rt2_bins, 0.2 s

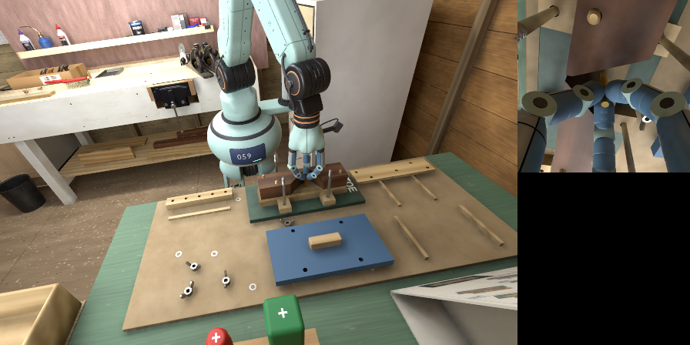R 407 142 100, 2 0 -100, 96 -28 2, 4, tips 0 -8 147, 9 5 147, -10 6 146. Base. Camera 918 -15 522, -79 4 -61, 14 98 -11

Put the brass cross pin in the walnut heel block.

0 128 128 128 128 128 128 237 128 124 128 132 130 128 124 130 128 128 128 128
